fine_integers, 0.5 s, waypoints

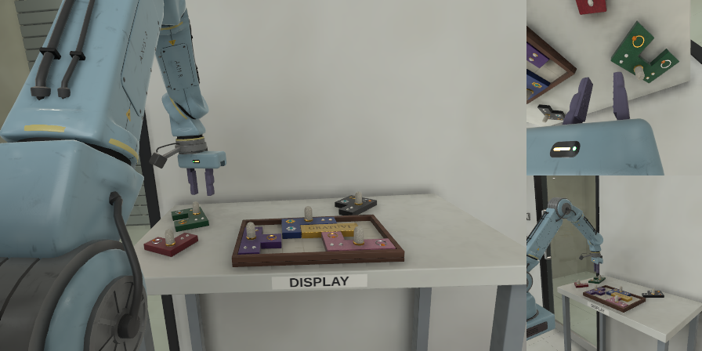R 562 21 97, 0 -1 -100, 35 94 -1, 33. Camera -127 -174 284, 97 5 -23, 4 -100 -6
56241,2146,9711,-5601,-30878,114,3267

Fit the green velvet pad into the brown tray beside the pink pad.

60225,6317,7785,-6121,-30783,-9,3266
